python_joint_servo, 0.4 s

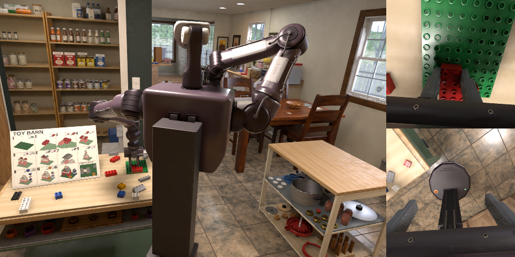R joints 158 22 -113 127 -51 52 -159, 307 -33 446, 0 0 -100, 0 -100 0, 110. L joints 56 59 -80 69 -65 -9 -54, 473 435 36, 0 0 -100, 49 -87 0, 30. Torso joints 886. Base. Camera -807 -198 789, 92 20 -33, 23 -97 5
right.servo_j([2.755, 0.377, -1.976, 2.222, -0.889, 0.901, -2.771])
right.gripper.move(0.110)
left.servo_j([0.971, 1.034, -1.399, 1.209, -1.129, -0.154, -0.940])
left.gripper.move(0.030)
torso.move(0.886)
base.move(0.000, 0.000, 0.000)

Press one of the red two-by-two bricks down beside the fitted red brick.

right.servo_j([2.756, 0.380, -1.975, 2.226, -0.889, 0.901, -2.769])
left.servo_j([0.970, 1.035, -1.399, 1.210, -1.128, -0.153, -0.941])
left.gripper.move(0.046)
